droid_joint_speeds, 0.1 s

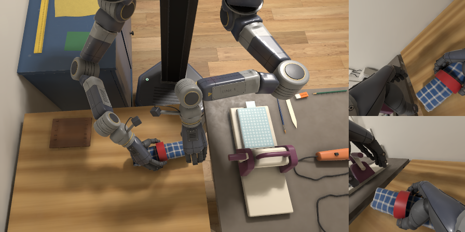R joints 38 47 -65 83 74 -59 21, 539 -21 51, -25 65 -72, 94 33 -3, 68, tips 14 5 125, 21 89 125, 4 88 125, -13 82 122, -28 84 109. L joints 23 96 -87 94 59 -93 79, 531 81 147, -4 11 -99, -98 -20 2, 77, tips 15 -1 124, 21 -93 125, 4 -92 125, -12 -93 122, -28 -94 107. Torso joints 449. Base. Camera 714 11 939, -35 1 -94, -8 100 4

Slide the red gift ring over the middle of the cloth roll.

[0.04, -0.05, -0.02, -0.01, -0.01, -0.01, -0.04, 0.44, 0.000, 0.000, 0.000, 0.000, 0.000, 0.000, 0.000, 0.000, 0.000, 0.000, 0.000, 0.000, 0.000, 0.000, 0.000, 0.00, 0.00, 0.00, 0.00, 0.00, 0.00, 0.00, 0.20, 0.000, 0.000, 0.000, 0.000, 0.000, 0.000, 0.000, 0.000, 0.000, 0.000, 0.000, 0.000, 0.000, 0.000, 0.000, 0.000, 0.000, 0.000, 0.00]
